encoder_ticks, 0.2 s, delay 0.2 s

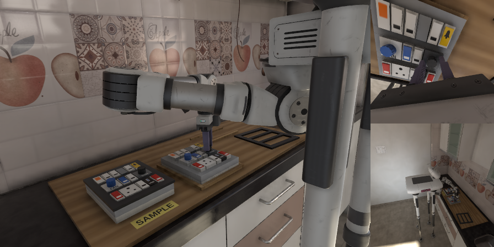R joints -53 100 89 135 82 84 -110, 571 -84 901, 0 0 -100, 48 -88 0, 34. Torso joints 616. Base. Camera 7 514 1219, 72 -64 -27, -67 -74 -7
1442,3186,3062,3579,2983,3002,801,34,616,0,0,2048

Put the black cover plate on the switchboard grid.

1549,3204,3003,3540,2927,3039,950,89,617,0,0,2048
